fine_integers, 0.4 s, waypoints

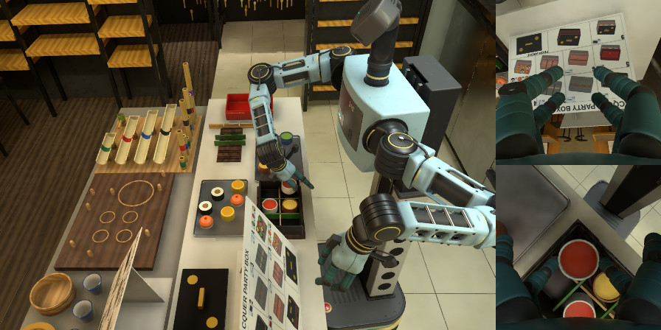R 277 -42 890, -38 -28 -88, -60 80 0, 112, tips 18 -79 124, 19 80 124, -19 33 131, -19 -32 132. L 298 481 1120, 32 -12 -94, 35 94 0, 34, tips 19 25 131, 19 -25 131, -19 -25 131, -19 25 131. Base. Camera 490 948 1898, -5 -73 -68, -99 11 -5
27653,-4235,89004,8399,-25312,2110,11170,1811,-7945,12442,1857,8015,12443,-1857,3275,13147,-1857,-3241,13153,29818,48133,112001,4899,27514,-896,3351,1857,2472,13100,1857,-2499,13115,-1857,-2499,13115,-1857,2501,13114,0,0,0

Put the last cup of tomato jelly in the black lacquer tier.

27650,-4341,88210,8397,-25315,2108,11170,1812,-7955,12436,1857,8017,12443,-1857,2734,13064,-1857,-2693,13067,29826,48133,112002,4913,27551,-890,3386,1857,2494,13147,1857,-2489,13121,-1857,-2488,13121,-1857,2490,13120,22,0,0
